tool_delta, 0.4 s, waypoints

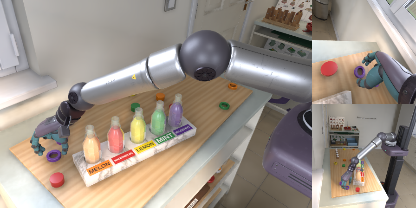R -282 609 534, 0 100 0, -100 0 0, 54, tips 15 13 124, 23 83 126, 6 82 125, -10 41 66, -21 39 60. Base. Camera 1491, 4 60 80, 100 -7 0

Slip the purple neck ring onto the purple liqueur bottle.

R500499514500500500488t500506500i500492500m500492500r500500500l499500499 B500500500
